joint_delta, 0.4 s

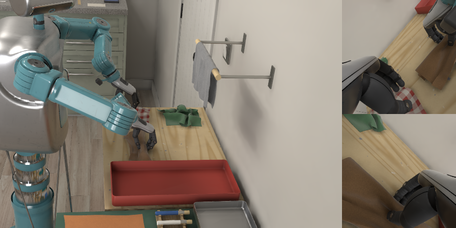R joints 78 21 -106 108 28 -79 102, 449 -38 17, 0 0 -100, 100 1 0, 16, tips 15 31 124, 22 60 125, 4 62 125. L joints 80 50 -101 139 28 -80 88, 386 144 93, 0 0 -100, -99 16 0, 29, tips 15 -25 124, 21 -69 125, 4 -69 125. Torso joints 320. Base. Camera 262 -1662 1019, 15 87 -46, 99 -14 8

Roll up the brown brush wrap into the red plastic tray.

R512500495504508501504485t501510497i499492497m500497499 L501500501501501499500501t500500500i500500500m500500500 T499
